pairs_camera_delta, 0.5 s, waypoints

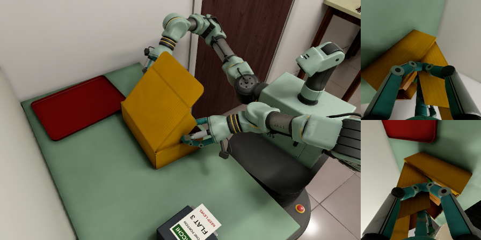R -115 -135 1002, -40 91 3, 85 36 38, 0, tips 0 -4 146, 6 4 146, -11 8 147. L 16 57 866, -91 28 32, -30 11 -95, 2, tips 0 9 144, 6 1 144, -10 -5 147. Base. Camera 768, 4 -69 -73

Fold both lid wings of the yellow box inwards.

R: position x=+0 y=+1 z=+0 rotation rx=+0.2 ry=-0.2 rz=-0.5 grip=+78 thumb thumb_x=+0 thumb_y=-42 thumb_z=+1 index index_x=+38 index_y=+21 index_z=+0 middle middle_x=-34 middle_y=+17 middle_z=-1 | L: position x=+0 y=+1 z=+2 rotation rx=-0.1 ry=+0.6 rz=+0.0 grip=-1 thumb thumb_x=+0 thumb_y=-12 thumb_z=-6 index index_x=-16 index_y=+5 index_z=-10 middle middle_x=+20 middle_y=+12 middle_z=-14 | base forward=+0 left=+0 turn_left=+0.0
